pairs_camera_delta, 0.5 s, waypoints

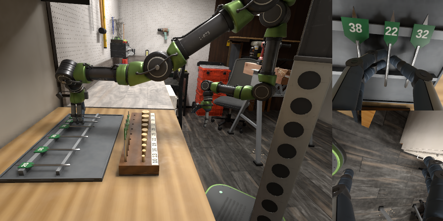R 233 54 1331, -33 77 55, -42 -64 64, 126, tips 0 -75 146, 12 74 147, -12 74 147. L -386 43 851, -6 94 33, -8 -34 94, 4, tips 0 12 146, 12 -9 147, -12 -9 147. Base. Camera 1177, 6 -94 -34

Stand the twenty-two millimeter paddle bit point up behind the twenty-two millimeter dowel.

R: position x=+0 y=+0 z=+0 rotation rx=-0.1 ry=+0.0 rz=+0.1 index index_x=+0 index_y=+0 index_z=+0 middle middle_x=+0 middle_y=+0 middle_z=+0 | L: position x=+3 y=-36 z=-13 rotation rx=+0.3 ry=-0.5 rz=+1.4 grip=-4 thumb thumb_x=+0 thumb_y=-11 thumb_z=-5 index index_x=+0 index_y=+8 index_z=-4 middle middle_x=+0 middle_y=+8 middle_z=-4
